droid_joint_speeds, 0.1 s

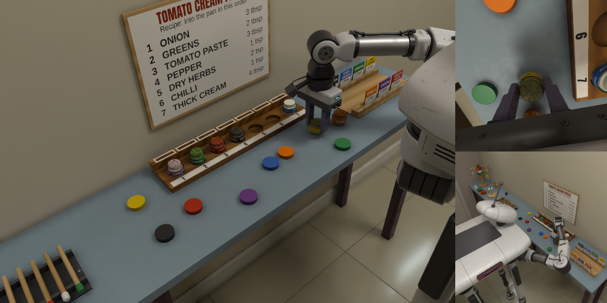R joints 78 103 -74 129 111 -94 144, 584 -61 750, -1 0 -100, 100 1 -1, 40. Torso joints 364. Base. Camera 16 618 1379, 65 -43 -63, -61 -79 -8

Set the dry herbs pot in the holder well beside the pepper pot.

[-0.07, 0.10, 0.18, -0.12, 0.19, -0.11, 0.02, 0.73, 0.000, 0.000, 0.000, 0.00]
